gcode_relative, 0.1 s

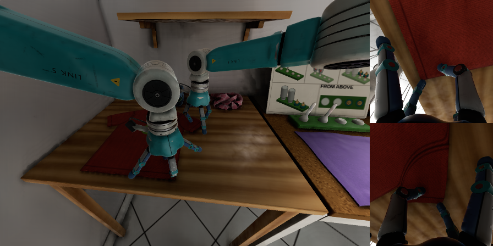R 555 -147 784, 0 0 -100, -2 -100 0, 36, tips 0 -25 123, 96 0 108, 0 25 123, -96 0 108. L 365 -13 789, 0 0 -100, 97 23 0, 37, tips 0 25 123, 92 0 113, 0 -25 123, -94 0 110. Base. Head -11 37. Camera 162 -17 1076, 78 -16 -61, -20 -98 0

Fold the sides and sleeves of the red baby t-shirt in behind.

T1 G91 G1 X0.4 Y-0.3 Z-1.8 A0.0 B0.0 C0.0 S36.3
T2 G91 G1 X-0.2 Y0.2 Z-2.2 A0.0 B0.0 C0.0 S37.1
